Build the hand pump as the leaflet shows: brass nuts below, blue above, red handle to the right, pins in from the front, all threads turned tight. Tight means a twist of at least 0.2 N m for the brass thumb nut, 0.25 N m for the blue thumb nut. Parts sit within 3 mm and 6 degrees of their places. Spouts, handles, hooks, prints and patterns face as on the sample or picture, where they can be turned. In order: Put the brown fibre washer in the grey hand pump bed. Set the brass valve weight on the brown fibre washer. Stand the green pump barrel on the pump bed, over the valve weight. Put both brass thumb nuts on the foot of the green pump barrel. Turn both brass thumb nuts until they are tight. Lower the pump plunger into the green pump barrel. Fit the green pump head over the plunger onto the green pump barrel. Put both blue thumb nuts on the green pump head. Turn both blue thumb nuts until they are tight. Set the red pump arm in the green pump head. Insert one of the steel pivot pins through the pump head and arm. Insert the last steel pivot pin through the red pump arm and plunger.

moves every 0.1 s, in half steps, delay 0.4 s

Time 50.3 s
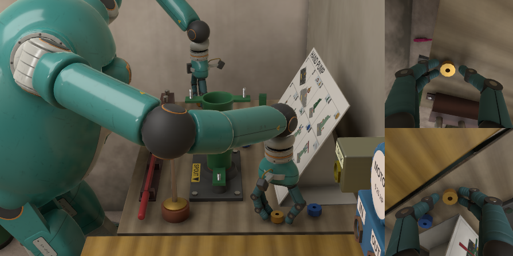C526 R538684514500600500416500554036t500473645i512526646m488526646e485605466 L497683679500600500522500402037t500528645i512473646m488474646e447578711

Rt500504500i500496500m500496500 Li500504500m500505500
Rt500504500i500496500m500496500 Lt500496500i500504500
Rt500504500i500496500m500496500 Li500504500m500505500
Rt500499500i500496500m500496500 Lt500496501i500504501m500501500
Rt500502500i500499500m500499500 Lt500502501i500504501
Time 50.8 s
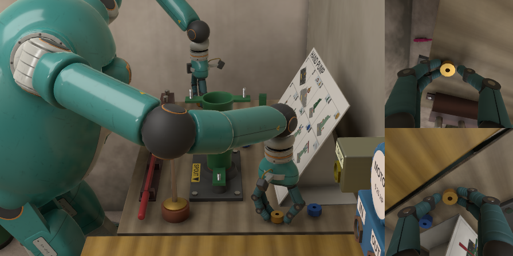C526 R538684514500600500416500554028t500477645i512522646m488522646e485605466 L497683679500600500522500402029t500524645i512477646m488479646e447578711

Rt500506498i500497499m500496499 Lt500502500i500501500m500499500
Rt500511496i500494498m500494498 Lt500496498i500503498m500505498
Rt500511496 Lt500490497i500504498m500508498
Rt500511496i500492497m500492497 Lt500493498m500506498
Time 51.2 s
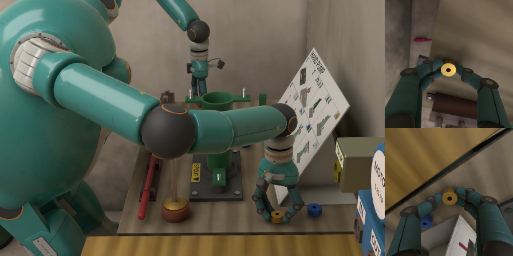C526 R538684514500600500416500554023t500479645i512519647m488519647e485605466 L497683679500600500522500402023t500521645i512481647m488482647e447578711

Rt500510497 Lt500493498i500505498m500506498
hold
Lt500493498
Lm500506498
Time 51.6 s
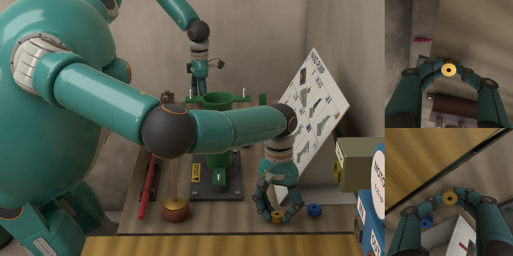C526 R538684514500600500416500554021t500481645i512519646m488519647e485605466 L497683679500600500522500402021t500521645i512483646m488482646e447578711

hold
R498494501 L500494500
R497486503 L500488497500498500500
R492476506500496500500 L503478485502494499500
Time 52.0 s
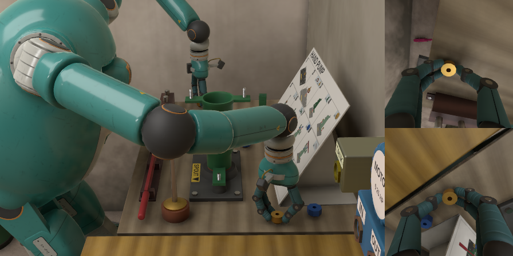C526 R538684514500600500416500554020t500481645i512518646m488518646e485605466 L497683679500600500522500402021t500520645i512483646m488483646e447578711

R484470515500490500500 L505472471502488499500
R471464528500482500500 L507472448500480500500t500492497m500507498
R459462538500476500500e499476496 L510474430500474500500t500491497i500506498m500508498e531510493
R450462546500472500500e502474499 L512476416500470500500t500490496i500507498m500509497
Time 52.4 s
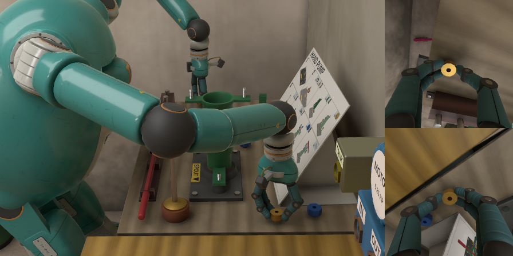C526 R538682515500600500415500553020t500481645i512518646m488518646e485605466 L497682678500600500523500403021t500520645i512483646m488483646e447578711

R443462551501468502500 L514478409499466498500
R440464553500466503500 L511482406500464500500
R442462555500468500500 L513478405500464500500t500490497
R443464554500468500500 L513478405499464498500
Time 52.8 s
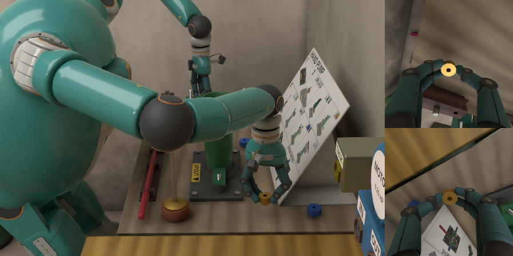C526 R531674521501600500408501540020t500481645i512518646m488518646e484601464 L498675666500600500538500408020t500520645i512483646m488483647e450578710

R445464552501468502500 L513480405499464498500
R450468546500472503500 L513480405499464498500e575530452
R460474537500476500500 L513480405500464500500e579524442
R475482526500484500500 L513478405500464500500
